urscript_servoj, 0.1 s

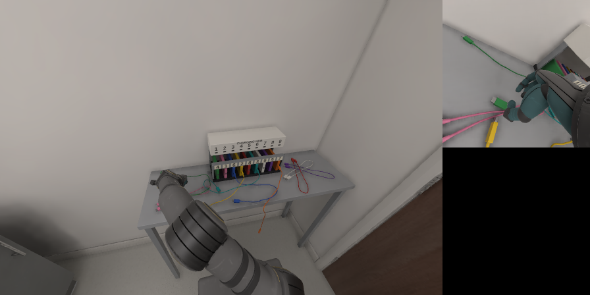R joints -65 38 -39 93 -15 35 82, 530 237 907, 7 12 -99, 86 -52 0, 13, tips 15 21 90, 14 57 92, 5 36 62. Torso joints 516. Base. Camera 25 142 1504, 79 -17 -59, -21 -98 0
servoj([-1.1350, 0.6663, -0.6784, 1.6170, -0.2570, 0.6128, 1.4225])
rq_move(213)
set_thumb([0.015, 0.021, 0.090])
set_index([0.014, 0.057, 0.092])
set_middle([0.005, 0.036, 0.062])
set_torso([0.516])
set_base([0.000, 0.000, 0.0000])

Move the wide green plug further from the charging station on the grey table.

servoj([-1.1523, 0.8235, -0.6962, 1.4900, -0.1949, 0.7378, 1.6067])
rq_move(214)
set_middle([0.005, 0.037, 0.062])
set_base([0.000, 0.000, 0.0001])
